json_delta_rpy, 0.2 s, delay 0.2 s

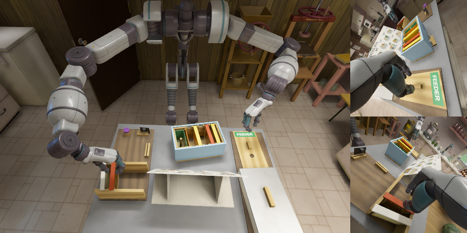R 830 -358 165, 9 2 -100, -14 99 0, 26, tips 22 34 153, 29 81 155, 6 81 155. L 567 364 151, 22 14 -97, -47 88 2, 31, tips 21 -32 153, 30 -84 155, 6 -84 154. Base. Camera 1238 -70 954, -68 0 -73, 1 100 0

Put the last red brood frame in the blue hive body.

{"right": {"position": {"x": 0.2, "y": -0.2, "z": -1.8}}}
